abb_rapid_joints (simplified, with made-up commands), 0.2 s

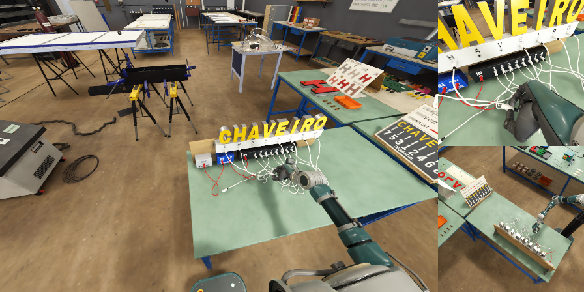R joints -11 44 7 93 53 -45 48, 493 -381 129, 26 55 -79, 77 -61 -18, 1, tips 17 34 106, 19 56 108, 7 45 64, -10 42 58, -22 41 52. Torso joints 892. Base. Head -11 46. Camera 131 -22 795, 68 -14 -72, -20 -98 0
MoveAbsJ [-10.5,43.9,6.5,93.3,52.6,-44.6,47.7], v10, fine, tool0;
g_MoveTo 1.0;
Set_thumb [17.4,34.3,106.2];
Set_index [19.0,55.8,108.0];
Set_middle [6.8,44.9,64.4];
Set_ring [-10.4,41.8,57.9];
Set_little [-21.6,41.0,52.4];
Set_torso [892.3];
Set_base [0.0,0.0,0.0];
Set_head [-11.5,45.8];

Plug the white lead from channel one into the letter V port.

MoveAbsJ [-6.7,40.2,7.3,93.4,41.7,-48.9,59.3], v150, fine, tool0;
g_MoveTo 0.0;
Set_thumb [17.7,37.5,104.4];
Set_index [19.7,51.6,105.8];
Set_middle [6.8,44.2,64.1];
Set_ring [-10.7,42.1,57.9];
Set_little [-21.0,41.0,52.3];
Set_base [0.1,0.0,0.0];
Set_head [-11.4,45.8];
